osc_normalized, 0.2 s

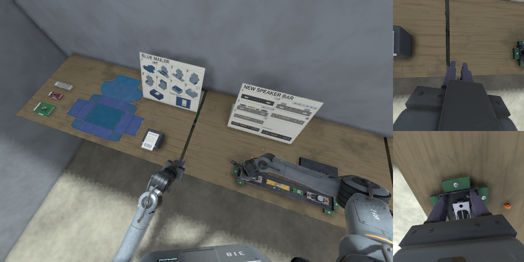R 286 -289 24, 0 0 -100, 92 -38 0, 54. L 352 70 173, 49 -31 -82, -53 -84 0, 16. Base. Head -4 68. Camera 217 -4 945, 37 -3 -93, -7 -100 0

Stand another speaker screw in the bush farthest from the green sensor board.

[0.001, -0.005, 0.052, 0.019, -0.009, 0.001, -0.14, 0.000, 0.000, 0.000, 0.000, 0.000, 0.000, 0.66, 0.000, 0.000, 0.000, 0.000, 0.000]
